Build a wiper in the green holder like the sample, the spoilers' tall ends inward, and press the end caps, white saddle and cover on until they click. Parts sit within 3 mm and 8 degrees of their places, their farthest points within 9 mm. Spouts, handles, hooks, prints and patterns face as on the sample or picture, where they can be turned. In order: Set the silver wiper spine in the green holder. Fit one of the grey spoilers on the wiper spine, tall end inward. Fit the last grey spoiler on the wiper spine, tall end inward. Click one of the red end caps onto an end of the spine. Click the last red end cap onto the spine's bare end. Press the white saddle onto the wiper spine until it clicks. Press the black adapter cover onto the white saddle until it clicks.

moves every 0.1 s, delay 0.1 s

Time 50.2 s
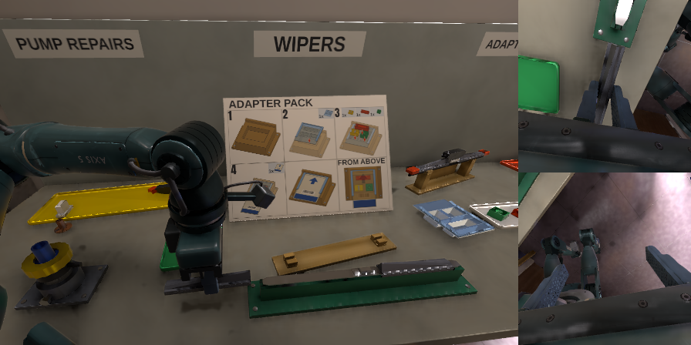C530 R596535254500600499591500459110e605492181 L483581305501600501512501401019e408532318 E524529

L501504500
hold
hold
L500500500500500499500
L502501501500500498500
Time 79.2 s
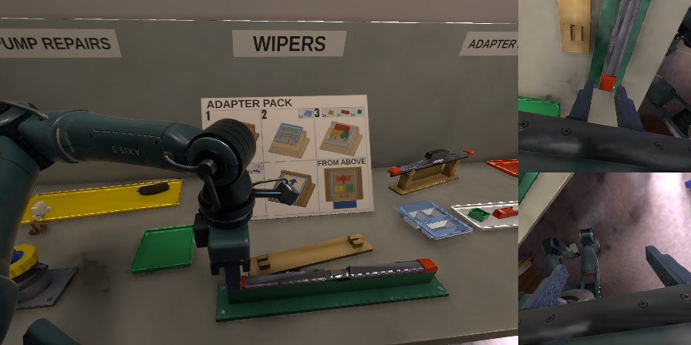C530 R596534254500600499591500459110e605492181 L489580308499600502514502401030e415528322 E524529

L448494522500481500500
L442498524500480500500
L440499526500479500500
L440501527499478500500
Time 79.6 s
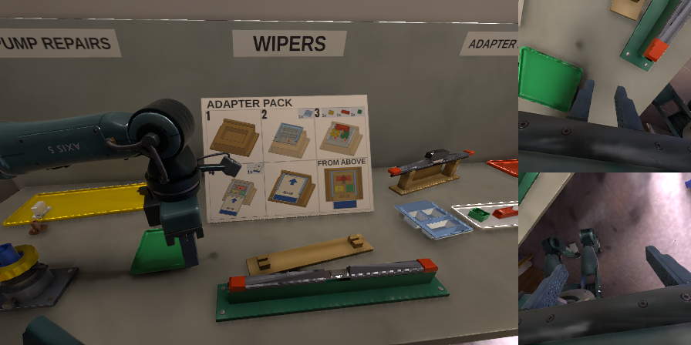C530 R596534254500600499591500459110e605492181 L469576317500600501539501408030e395535308 E524529

L440501526499478501500
L439501526500478501500
L439501526500478501500
L439501527500478501500
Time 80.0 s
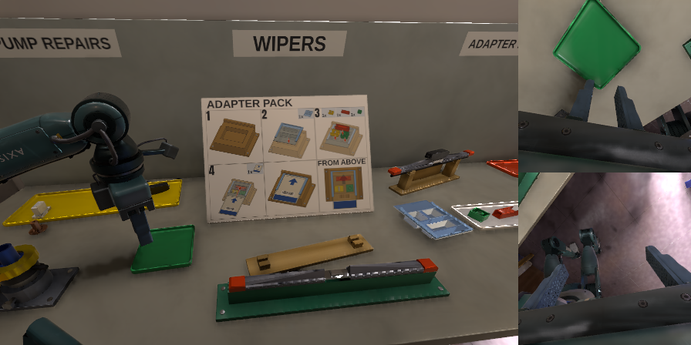C530 R596534254500600499591500459110e605492181 L444577328500600500565500424030e382543291 E524529

L439501527500478501500
L440501527500478501500e495508484
L440500527500478501500e498506491
L440500528501478500500e499504496
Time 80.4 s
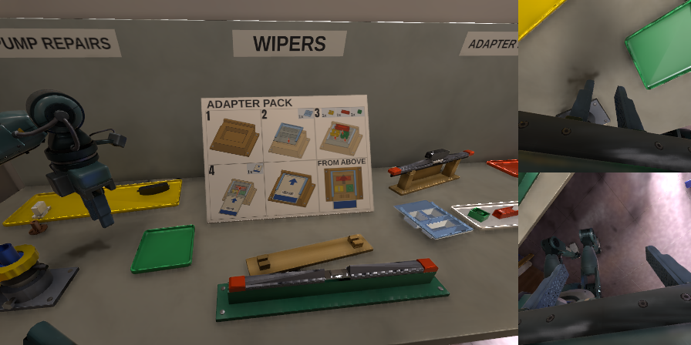C530 R596534254500600499591500459110e605492181 L419577338500600499586499449030e377547281 E524529

L439501527501478501500
L439501527500478501500
L440500528500479501500
L441501528500479501500
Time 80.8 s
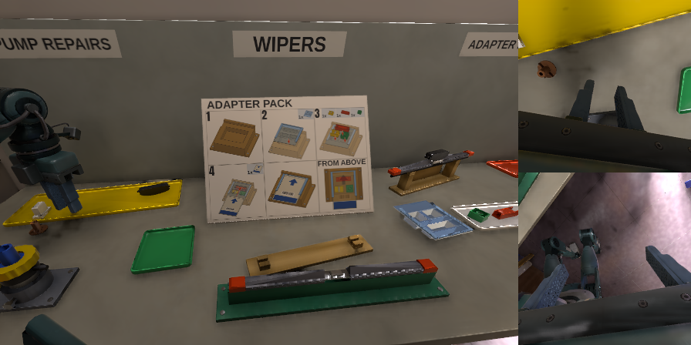C530 R596535254500600499591500459110e605492181 L394577349501600499598499478030e377548280 E524529

L443503526500479501500
L447505525501481501500
L453507522501483501500
L466509517500487502500
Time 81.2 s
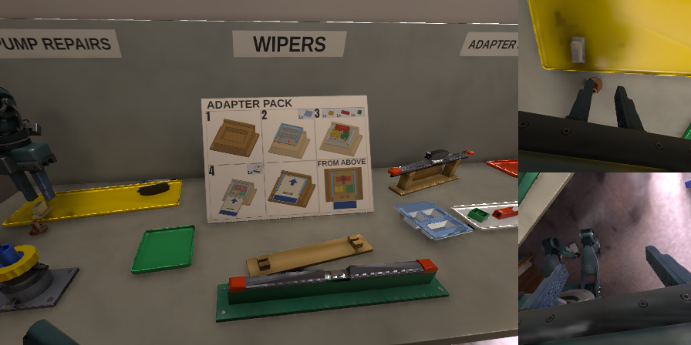C530 R596535254500600499591500459110e605492181 L371578359502600499600498507030e380544288 E524529

L479510511500492502500
L491507507
L497503503
hold
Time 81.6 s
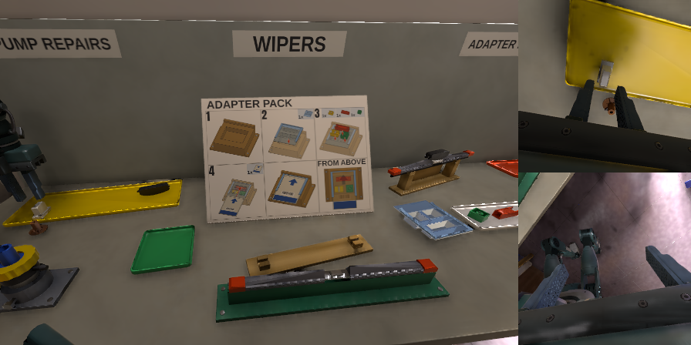C530 R596535254500600499591500459110e605492181 L361582364501600499598499520030e384542294 E524529

hold
L500509501501500500500
L499519501
L499523501
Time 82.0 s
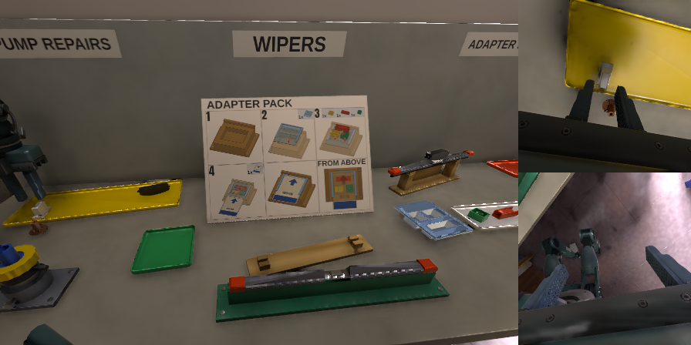C530 R596535254500600499591500459110e605492181 L361583364501600500598499520030e384543294 E524529

L500520501
L500512500
L500505500
hold
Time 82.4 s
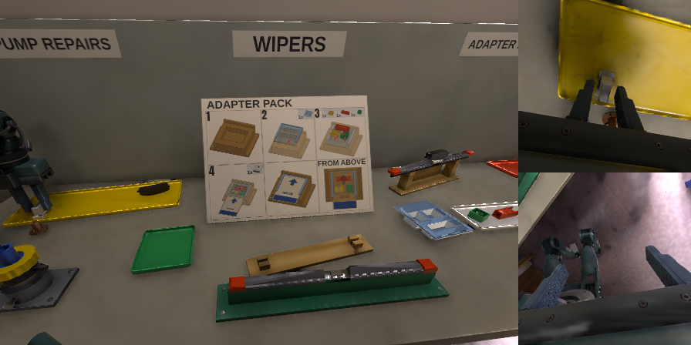C530 R596535254500600499591500459110e605492181 L360591364501600500598499520030e383544293 E524529

L500500500500500500470
hold
hold
hold
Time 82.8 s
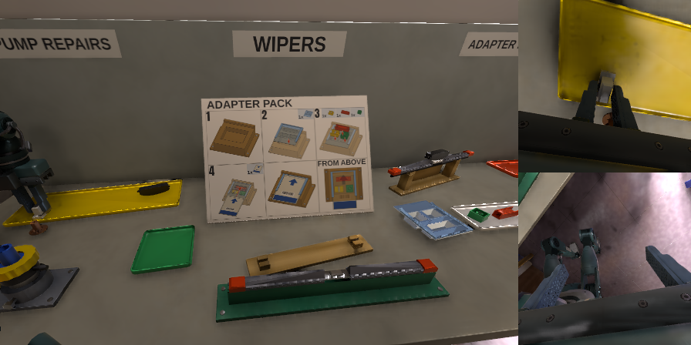C530 R596535254500600499591500459110e605492181 L360592364501600500598499520016e383544293 E524529

hold
hold
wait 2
L501490500
L503480500
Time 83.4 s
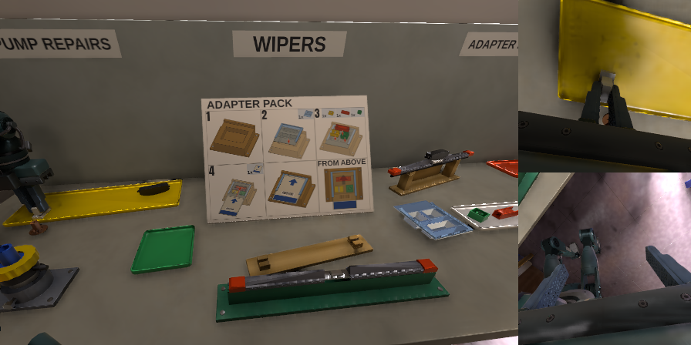C530 R596535254500600499591500459110e605492181 L360591364501600500598499520012e383544293 E524529

L512468497501503501500
L524463494500507501500
L539468489500511500500
L551479486499515500500
